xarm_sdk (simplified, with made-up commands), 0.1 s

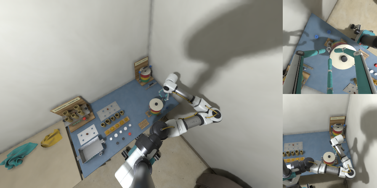R 192 -570 235, 0 0 -100, 14 99 0, 37, tips 0 -26 199, 22 12 199, -22 13 199. Base. Head -46 59. Camera 32 -61 1107, 36 -37 -86, -72 -69 0
arm.set_servo_cartesian([191.8, -570.4, 234.7, 179.9, 0.1, 171.8])
arm.set_gripper_position(182)
arm.move_thumb(0.0, -25.5, 199.1)
arm.move_index(21.7, 12.4, 199.0)
arm.move_middle(-21.6, 12.6, 199.4)
base.move(0.0, 0.0, 0.0)
head.move(-46.4, 59.0)

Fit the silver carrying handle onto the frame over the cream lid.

arm.set_servo_cartesian([211.0, -580.4, 234.7, 179.8, 0.1, 165.8])
arm.set_gripper_position(184)
arm.move_thumb(0.0, -25.7, 199.1)
arm.move_index(22.0, 12.5, 199.1)
arm.move_middle(-22.1, 13.2, 198.9)
base.move(0.0, 0.1, 0.0)
